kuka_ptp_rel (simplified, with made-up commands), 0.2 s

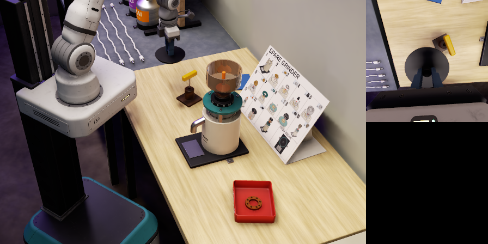R joints -79 26 123 0 30 24, 141 427 203, 0 1 -100, 82 -57 -1, 22. Torso joints 574. Base. Camera 1201 -1017 1343, -43 63 -64, 82 57 0

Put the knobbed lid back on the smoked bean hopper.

PTP_REL {A1 3.76, A2 -5.02, A3 0.13, A4 0.06, A5 4.88, A6 -3.82}
GRIP(18.2)
